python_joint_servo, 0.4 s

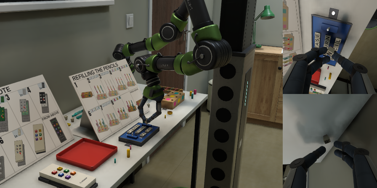R joints -1 24 49 -33 -88 -15, 617 -309 48, 41 -26 -87, 81 54 23, 18, tips 0 -18 145, 12 17 147, -12 17 147. L joints -20 -36 117 4 -112 32, 184 218 80, 16 23 -96, -98 -10 -19, 6, tips 0 13 145, 12 -14 147, -12 -6 146. Torso joints 762. Base. Camera -381 1338 604, 44 -84 -31, -88 -47 1
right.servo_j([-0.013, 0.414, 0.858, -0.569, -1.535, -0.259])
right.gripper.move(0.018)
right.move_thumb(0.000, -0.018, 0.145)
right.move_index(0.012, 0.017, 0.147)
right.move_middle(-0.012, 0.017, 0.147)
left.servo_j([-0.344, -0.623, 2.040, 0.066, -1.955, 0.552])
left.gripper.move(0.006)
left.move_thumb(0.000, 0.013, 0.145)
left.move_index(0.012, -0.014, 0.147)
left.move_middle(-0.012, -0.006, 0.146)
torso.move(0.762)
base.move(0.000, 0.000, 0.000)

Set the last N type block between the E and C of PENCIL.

right.servo_j([-0.013, 0.415, 0.856, -0.569, -1.535, -0.259])
right.move_thumb(0.000, -0.018, 0.146)
right.move_middle(-0.012, 0.017, 0.146)
left.servo_j([-0.161, -0.619, 1.961, 0.075, -1.875, 0.711])
left.gripper.move(0.000)
left.move_thumb(0.000, 0.010, 0.144)
left.move_index(0.012, -0.009, 0.146)
left.move_middle(-0.012, -0.005, 0.146)
